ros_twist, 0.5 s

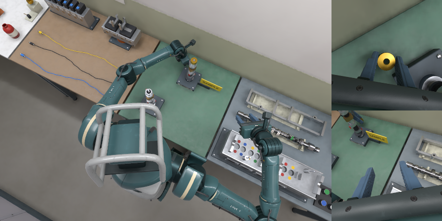R 386 -329 285, 57 40 -72, 57 -82 0, 50. L 669 49 36, 31 -29 -91, -67 -74 1, 33. Base. Camera 35 -111 1162, 24 12 -96, 45 -89 0

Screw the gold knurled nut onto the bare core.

right_twist: {linear: {x: 0.000, y: 0.000, z: 0.000}, angular: {x: 0.00, y: 0.00, z: 0.00}}
right_gripper: {position: 0.050}
left_twist: {linear: {x: -0.138, y: 0.102, z: 0.128}, angular: {x: 0.00, y: 0.00, z: -0.47}}
left_gripper: {position: 0.027}
cmd_vel: {linear: {x: 0.000, y: 0.000}, angular: {z: 0.000}}
